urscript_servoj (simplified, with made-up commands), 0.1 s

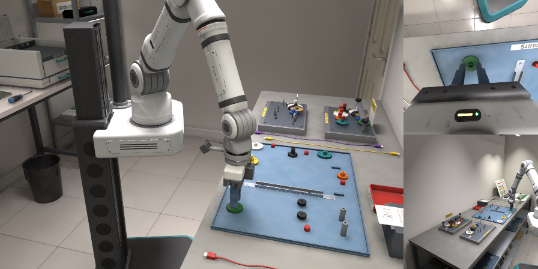R joints 59 37 114 0 29 -40, 308 -413 38, 0 0 -100, 33 94 0, 27. Torso joints 552. Base. Camera 174 -1234 615, 5 91 -42, 100 -5 0
servoj([1.0304, 0.6488, 1.9933, 0.0017, 0.5036, -0.6956])
rq_move(193)
set_torso([0.552])
set_base([0.000, 0.000, 0.0000])

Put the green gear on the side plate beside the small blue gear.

servoj([1.0311, 0.6655, 1.9940, 0.0019, 0.4852, -0.6963])
set_base([0.000, 0.000, 0.0001])
